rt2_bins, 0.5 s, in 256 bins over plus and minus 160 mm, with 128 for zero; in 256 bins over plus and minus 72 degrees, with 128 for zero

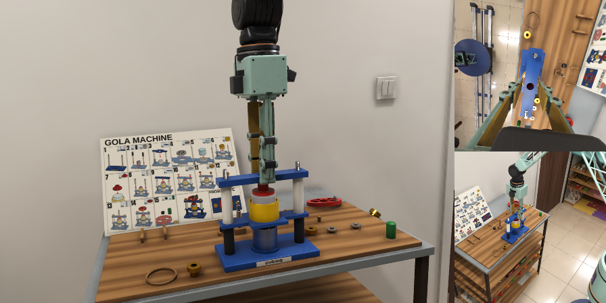R 780 -105 1093, 0 0 -100, 98 -19 0, 48. Base. Camera 144 268 1270, 90 -41 -18, -42 -90 -6

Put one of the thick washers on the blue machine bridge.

0 128 117 166 128 128 127 196 128 128 128
